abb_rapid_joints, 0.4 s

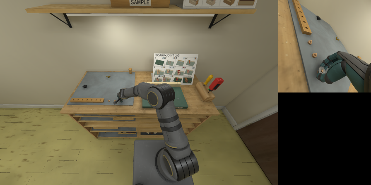R joints -18 44 23 93 -67 17 61, 508 320 885, 0 -1 -100, 87 49 0, 19, tips 13 23 104, 20 55 105, 5 55 106. Torso joints 574. Base. Head 0 49. Camera 18 160 1544, 66 0 -75, 0 -100 0
MoveAbsJ [-17.7,44.1,22.8,93.1,-67.4,16.9,60.6], vmax, fine, tool0;
g_MoveTo 19.1;
Set_thumb [13.4,23.0,104.4];
Set_index [19.7,54.5,105.1];
Set_middle [5.0,54.9,105.9];
Set_torso [574.2];
Set_base [0.0,0.0,0.0];
Set_head [0.0,48.6];

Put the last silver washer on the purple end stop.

MoveAbsJ [-6.3,36.0,35.2,95.5,-55.3,24.3,45.3], vmax, fine, tool0;
g_MoveTo 4.6;
Set_thumb [13.1,29.0,103.4];
Set_index [19.3,52.5,104.6];
Set_middle [5.0,50.5,104.0];
